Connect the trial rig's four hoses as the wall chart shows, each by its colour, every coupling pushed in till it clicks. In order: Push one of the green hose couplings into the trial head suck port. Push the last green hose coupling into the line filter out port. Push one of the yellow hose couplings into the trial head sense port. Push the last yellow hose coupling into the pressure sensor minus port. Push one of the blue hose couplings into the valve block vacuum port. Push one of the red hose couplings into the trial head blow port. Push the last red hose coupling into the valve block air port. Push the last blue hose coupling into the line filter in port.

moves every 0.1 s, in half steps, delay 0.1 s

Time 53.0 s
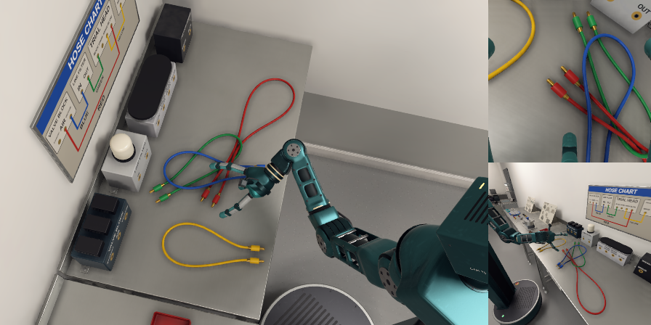C565 R507827380422563503510508599148t500416653i573542653m427542653e580799336

hold
R500494500
R500482500e500482500
R500468500e500466500
R500464500e500460500
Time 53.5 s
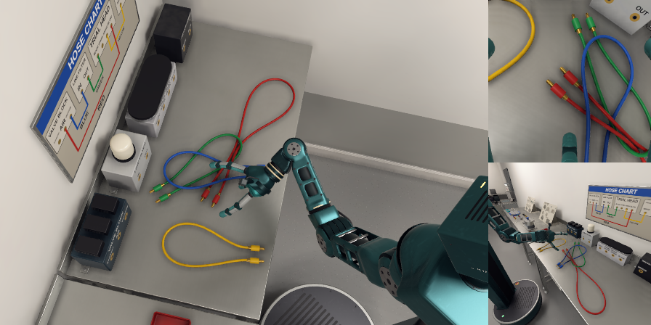C565 R507824380422563503510508599148t500416653i573542653m427542653e580798336

R501476499e500472500
R500490500
hold
hold
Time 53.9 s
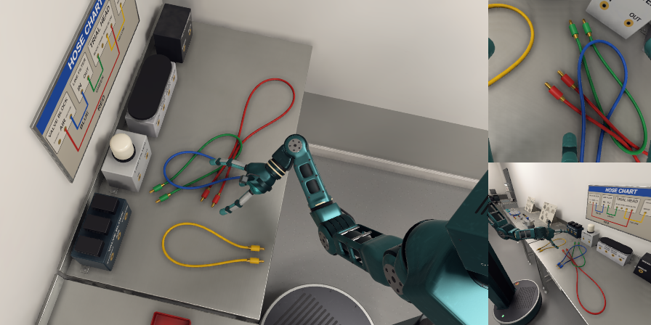C565 R507820380422563503510508599148t500416653i573542653m427542653e580792336

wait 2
Rt500502499i496498500m504498500
Rt500515505i483490505m517490505
Rt500531507i479488505m521488505
Rt500531506i479488504m521488504
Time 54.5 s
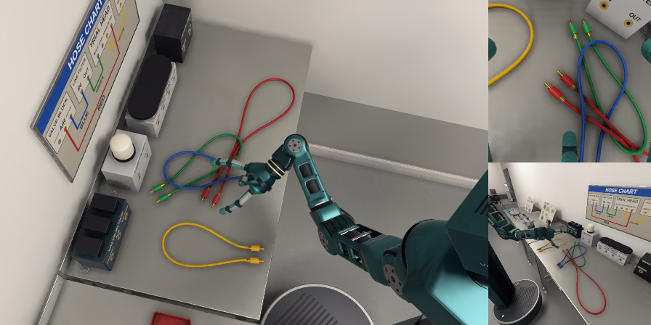C565 R507820380422563503510508599141t500420653i568539654m432539654e580793336

Rt500534502i479488502m521488502
Rt500537495i479488500m521488500
Rt500537490i479488498m521488498
Rt500536485i480488497m520488497
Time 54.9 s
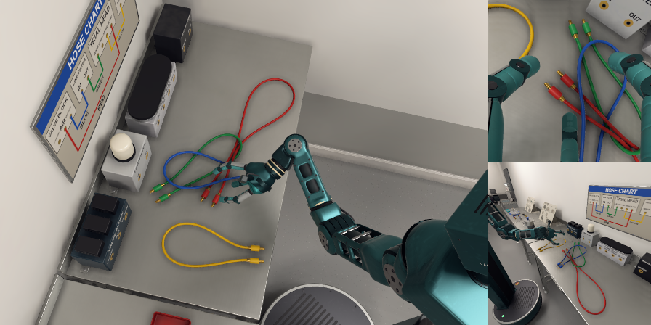C565 R507820380422563503510508599071t500464659i541524658m459524658e580793336

Rt500533480i485491496m515491496
Rt500529476i490494496m510494496
Rt500524476
Rt500519479
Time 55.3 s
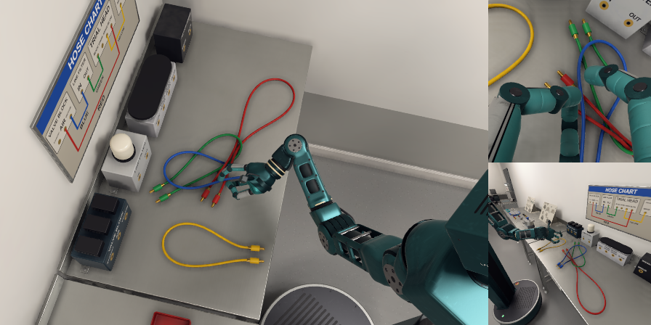C565 R507820380422563503510508599021t500508636i521512654m479512654e580793336

R499500496501498499500t500514483
R486506483510492499500t500507485
R470512465520484498500t500503492
R456518445531474495500t500500495
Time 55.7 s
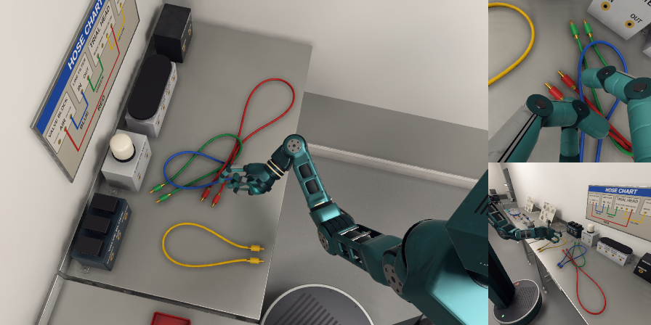C565 R506821379422563503508505600032t500529612i519511653m481511653e580793335

R449522432538468494500t500499496
R450522421544462497500t500499496
R451522414547458497500t500500497
R457518411547456497500t500500498
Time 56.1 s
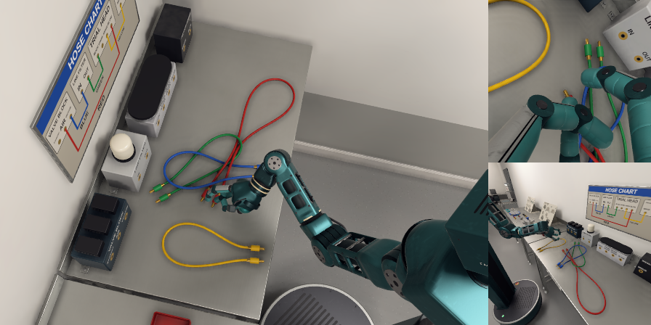C565 R497825366423564503486479597032t500529605i519511653m481511652e576795328

R462516411545454498500
R470514410544454500500
R474512412544452500500t500500501
R481510410542452501500
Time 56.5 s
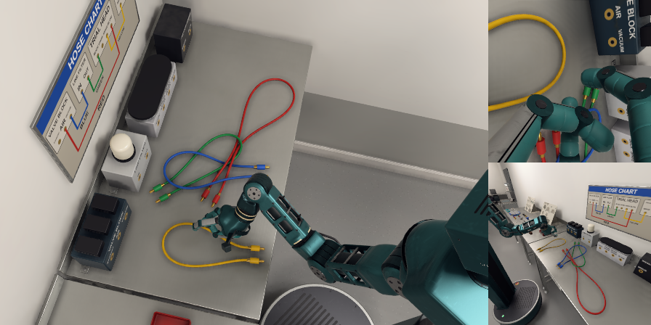C565 R489829347424564500457450575032t500529603i519511652m481511652e574798318

R485508412542452501500t500500502
R492508414541452502500t500501502
R498506416541450502500t500501502
R503506417541450502500
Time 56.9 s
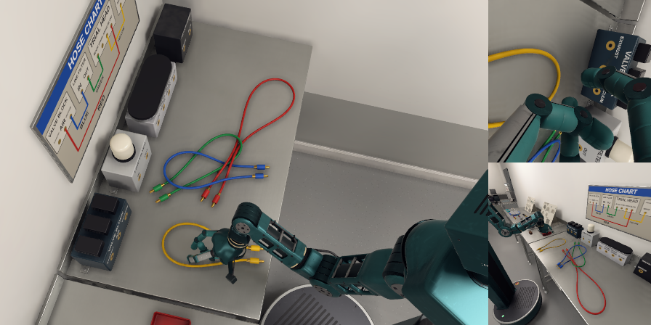C565 R486831328424565493438431538032t500529605i519511653m481511652e575800309

R508504421540452501500t500500501
R510504432534458501500
R510502446528464501500
R509502461520474500500
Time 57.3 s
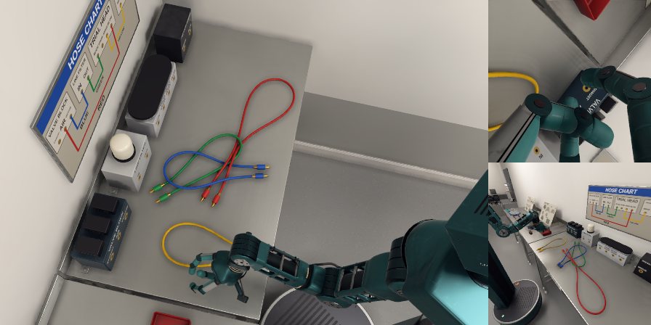C565 R488832312427566486433426495032t500530606i519511652m481511652e578801302

R506500475513482502500
R505500487507490502500
hold
hold
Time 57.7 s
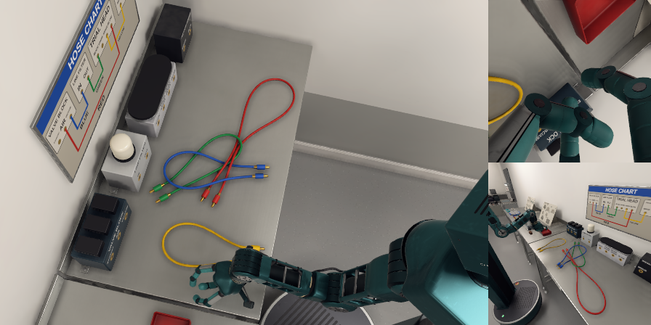C565 R489832306428567483436426478032t500529607i519511652m481511652e580802300

hold
B502500495
B507500481
B513500463
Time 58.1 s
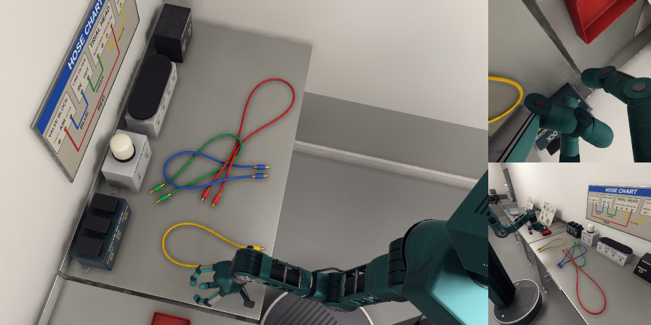C565 R489832307428567483436426478032t500530607i519511652m481511652e581802301

R497502506 B517499451
B516499452
B512500465
B506500484
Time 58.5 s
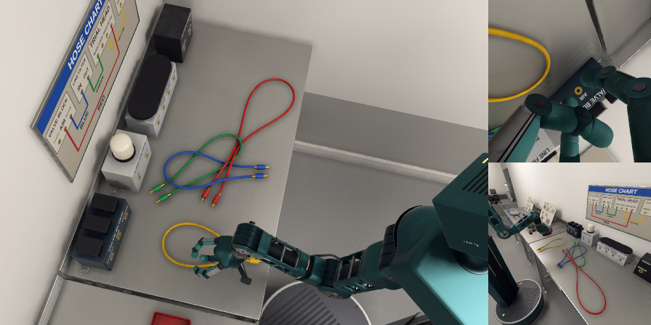C565 R489832328427568492434426486032t500529607i519511652m481511652e579802309

R505496491
B500500500
B501500498
B502500495
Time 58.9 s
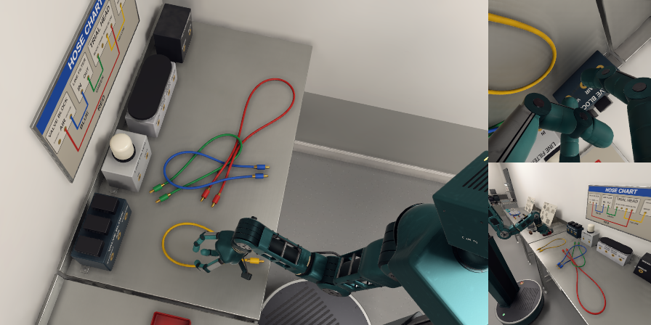C565 R490832330426567494434426487032t500530607i519511652m481511652e579802311

B502500492
B503500491
R500500500 B504500489
B504500488
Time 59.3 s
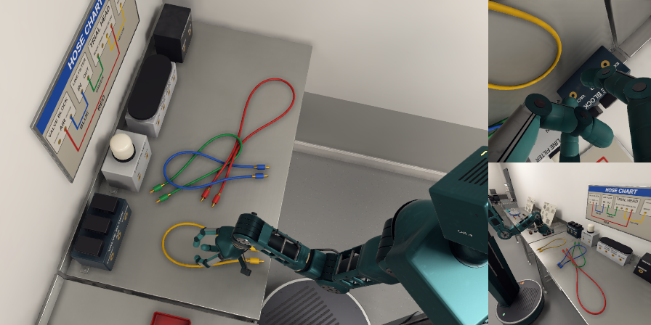C565 R490832334426568495433426489032t500530607i519511652m481511652e579802312

B504500487
B505500487
B505500485
B505500484
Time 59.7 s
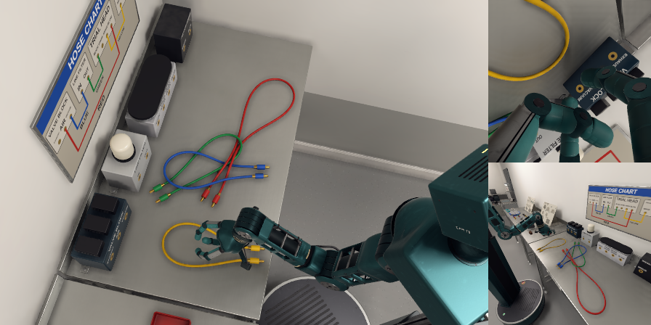C565 R490832339426567498433426491032t500529607i519511652m481511652e578802314

B506500483
B506500483
B506500482
B506500482
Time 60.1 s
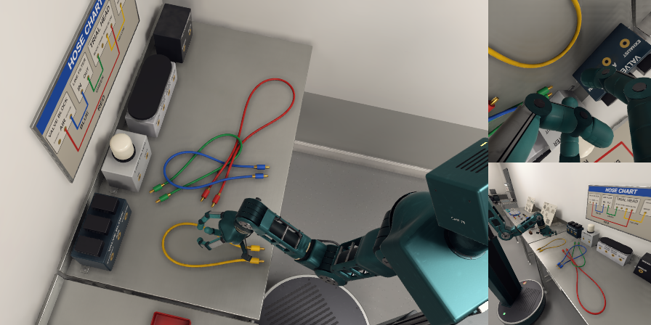C565 R492832347426567502433426495032t500530607i519511652m481511652e578802318

B507500481
B507500481
B507500481
B506500482
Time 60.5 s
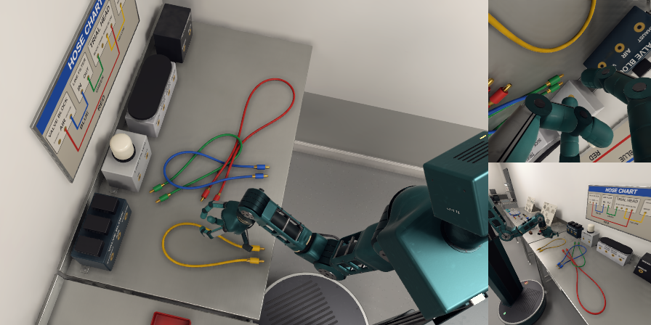C565 R493832356426567506432426498032t500529607i519511652m481511652e578802321

B506500482
B506500483
B506500483
B506500484
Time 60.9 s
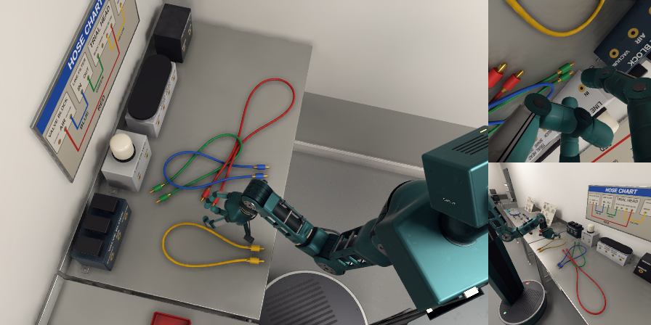C565 R496832363427567509432426502032t500530607i519511652m481511652e579802325

B506500484
B505500485
B504500486
B504500488
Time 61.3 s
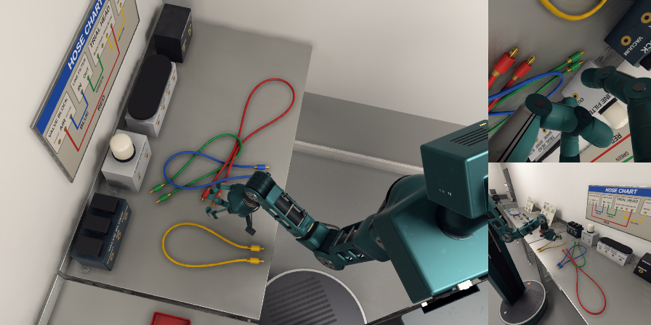C565 R498832370427568513432426505032t500529607i519511652m481511652e579802328

B504500489
B504500491
B503500492
B502500493
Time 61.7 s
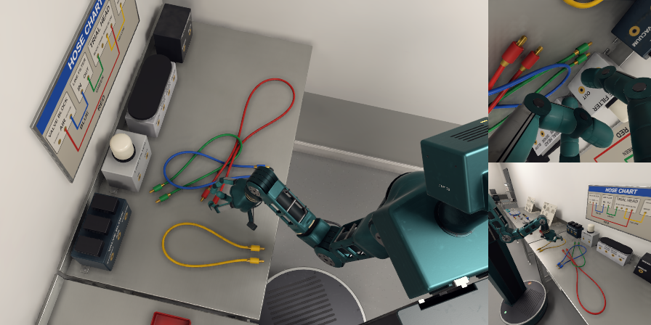C565 R500832375428567515433426507032t500530607i519511652m481511652e579802330

B502500495
B501500497
hold
hold
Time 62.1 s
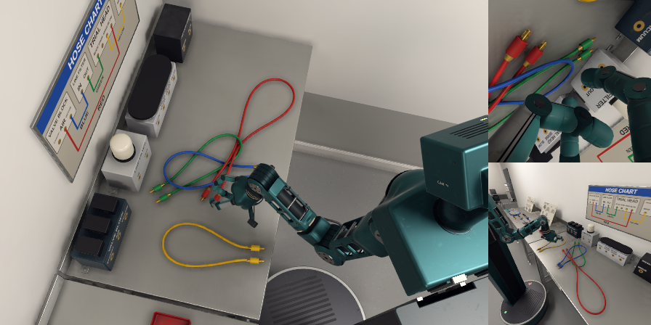C565 R500832377428567516433426508032t500530607i519511652m481511652e580802331

hold
hold
hold
hold
hold
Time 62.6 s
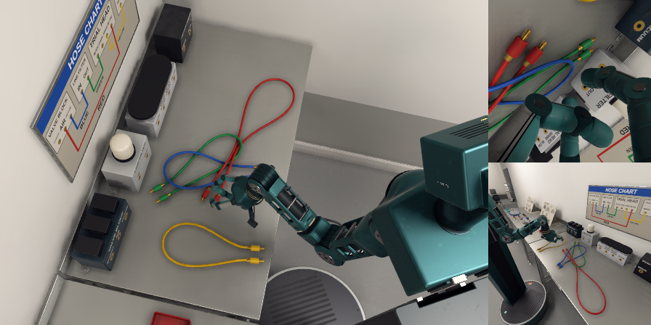C565 R500832376428567516433426508032t500529607i519511652m481511652e580802331

hold
hold
hold
hold
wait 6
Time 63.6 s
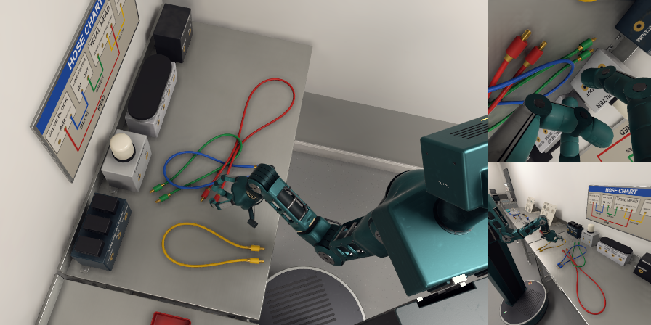C565 R500832376428567516433426508032t500530607i519511652m481511652e580802331

hold
hold
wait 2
B500500497
B500500492
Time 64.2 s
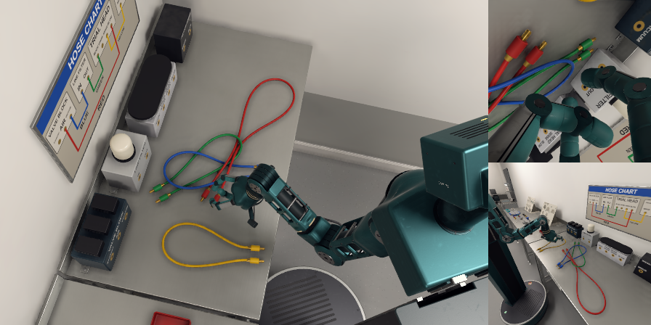C565 R500832376428567516433426508032t500529607i519511652m481511652e580802331

B500500489
B500500490
hold
hold
